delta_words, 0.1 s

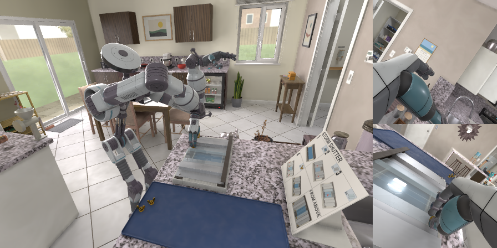R 22 665 1053, -6 99 -16, -32 -17 -93, 6, tips 22 47 153, 33 70 155, 10 76 156. L 247 168 1244, 56 24 -79, -82 33 -47, 119, tips 21 14 152, 30 -130 154, 6 -130 154. Base. Camera 731, -2 44 90, 100 5 0

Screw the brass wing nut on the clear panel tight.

R up 2 near 5 cw 4 tipright 1 close 6t502505499m497486495 L left 1 away 1 tipaway 0 B500500500
